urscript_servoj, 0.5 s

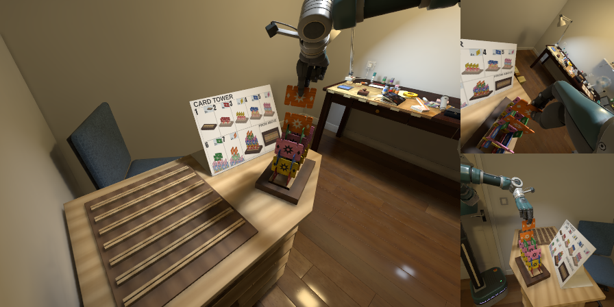R joints 35 124 -49 107 73 -77 96, 273 -644 348, -2 -4 -100, -10 -99 4, 0, tips 15 40 124, 24 52 125, 6 53 125, -10 43 56, -22 42 51. Torso joints 764. Base. Camera 253 30 544, 29 -78 -56, -93 -36 2
servoj([0.6192, 2.1617, -0.8599, 1.8694, 1.2752, -1.3361, 1.6801])
rq_move(255)
set_thumb([0.015, 0.040, 0.124])
set_index([0.024, 0.052, 0.125])
set_middle([0.006, 0.053, 0.125])
set_ring([-0.010, 0.043, 0.056])
set_little([-0.022, 0.042, 0.051])
set_torso([0.764])
set_base([0.000, 0.000, 0.0000])

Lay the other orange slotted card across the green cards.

servoj([0.6111, 2.1174, -0.9698, 1.7903, 1.2237, -1.2709, 1.7346])
set_thumb([0.018, 0.052, 0.120])
set_index([0.022, 0.046, 0.123])
set_middle([0.006, 0.048, 0.122])
set_ring([-0.010, 0.043, 0.055])
set_base([0.000, 0.000, 0.0002])
